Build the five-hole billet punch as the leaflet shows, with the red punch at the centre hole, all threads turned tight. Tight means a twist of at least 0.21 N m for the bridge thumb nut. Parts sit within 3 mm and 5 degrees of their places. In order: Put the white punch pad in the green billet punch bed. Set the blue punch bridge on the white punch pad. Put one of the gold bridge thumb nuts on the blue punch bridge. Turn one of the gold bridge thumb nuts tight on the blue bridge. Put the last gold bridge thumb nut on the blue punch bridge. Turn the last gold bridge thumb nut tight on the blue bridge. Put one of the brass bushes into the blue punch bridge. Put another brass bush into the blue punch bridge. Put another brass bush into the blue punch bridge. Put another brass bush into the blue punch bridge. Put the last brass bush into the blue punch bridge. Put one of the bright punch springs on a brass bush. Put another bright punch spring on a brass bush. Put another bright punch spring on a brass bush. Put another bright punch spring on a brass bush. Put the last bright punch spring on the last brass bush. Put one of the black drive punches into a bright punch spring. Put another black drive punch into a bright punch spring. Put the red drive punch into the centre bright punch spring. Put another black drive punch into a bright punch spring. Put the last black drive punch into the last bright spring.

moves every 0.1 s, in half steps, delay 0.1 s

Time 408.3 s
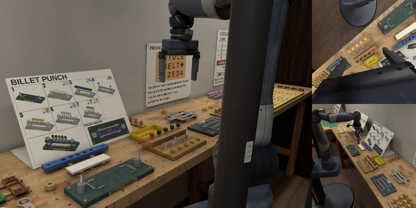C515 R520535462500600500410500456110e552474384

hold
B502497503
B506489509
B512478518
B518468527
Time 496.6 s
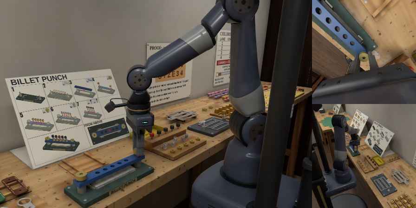C515 R489588437500600500469500595026e555477442

hold
R501498499499500501510
R501498499499500501509
hold
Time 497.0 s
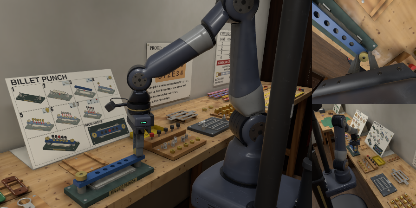C515 R489588436500600500470500595031e555477442

hold
R501498501500494500500
R501498501500472500500
R501500501500444500500
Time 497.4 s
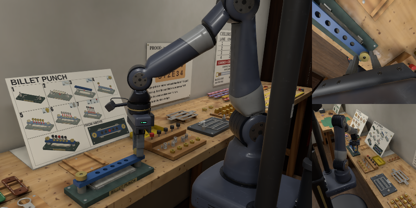C515 R489587436500600500466500594035e555477442

R501500501500418500500
R501500501500400500500
R501498501500392500500
R501498501500390500500
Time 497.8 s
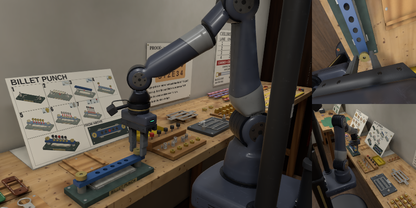C515 R489587436500600500416500554035e555477442

R501500501500390500500
R501500501500390500500
R500498500500390500500
R500498500499390501500
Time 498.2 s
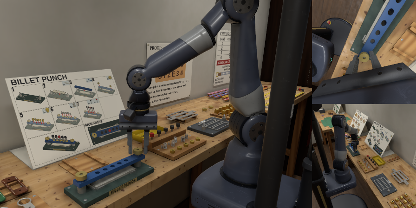C515 R489587436500600500403500474035e555477442

R501500501499388501500
R503500503500390500500
R501500501501390501500
R501498501501390501500
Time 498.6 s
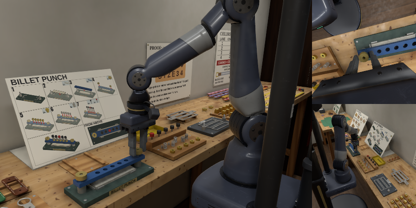C515 R489587436500600500454500411035e555477442

R501498501500390500500
R501498501500390500500
R501500501500390500500
R501500501500390500500
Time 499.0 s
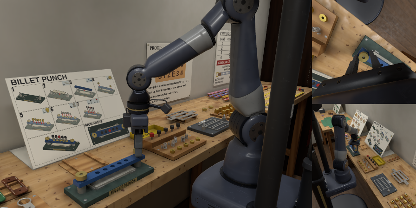C515 R489587436500600500535500406035e555477442

R501500501500390500500
R501498501501388501500
R501498501501388501500
R503500500500388500500
